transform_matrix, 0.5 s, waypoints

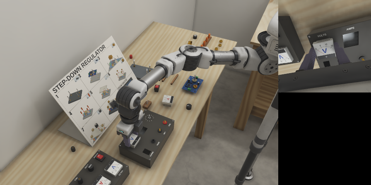R 486 625 90, 0 1 -100, 17 -98 -1, 47. Base. Camera 43 1054 930, 48 -53 -70, -76 -65 -4
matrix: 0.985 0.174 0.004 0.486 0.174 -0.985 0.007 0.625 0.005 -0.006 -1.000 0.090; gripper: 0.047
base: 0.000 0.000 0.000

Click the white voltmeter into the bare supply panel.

matrix: 0.985 0.174 0.004 0.486 0.174 -0.985 0.007 0.625 0.005 -0.006 -1.000 0.076; gripper: 0.037
